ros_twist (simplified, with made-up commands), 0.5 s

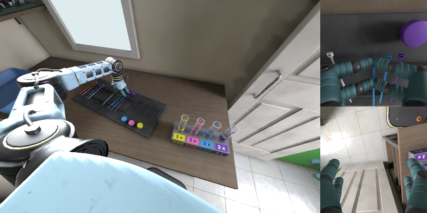R 327 -384 251, 0 0 -100, 0 100 0, 112, tips 19 -66 131, 19 66 131, -19 66 131, -19 -66 131. L 444 485 21, -15 1 -99, -5 -100 0, 0, tips 19 7 109, 19 -7 109, -19 -6 109, -19 6 109. Base. Head 26 53. Camera 119 33 566, 53 26 -80, 44 -90 0

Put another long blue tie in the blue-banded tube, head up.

right_twist: {linear: {x: 0.000, y: 0.000, z: 0.000}, angular: {x: 0.00, y: 0.00, z: 0.00}}
right_gripper: {position: 0.112}
right_thumb: {thumb_x: 0.000, thumb_y: 0.000, thumb_z: 0.000}
right_index: {index_x: 0.000, index_y: 0.000, index_z: 0.000}
right_middle: {middle_x: 0.000, middle_y: 0.000, middle_z: 0.000}
right_ring: {ring_x: 0.000, ring_y: 0.000, ring_z: 0.000}
left_twist: {linear: {x: -0.004, y: -0.138, z: 0.144}, angular: {x: -0.24, y: -0.08, z: -0.25}}
left_gripper: {position: 0.000}
left_thumb: {thumb_x: 0.000, thumb_y: 0.000, thumb_z: 0.000}
left_index: {index_x: 0.000, index_y: 0.000, index_z: 0.000}
left_middle: {middle_x: 0.000, middle_y: 0.000, middle_z: 0.000}
left_ring: {ring_x: 0.000, ring_y: 0.000, ring_z: 0.000}
cmd_vel: {linear: {x: 0.000, y: 0.000}, angular: {z: 0.000}}
head: {pan: 0.00, tilt: 0.00}
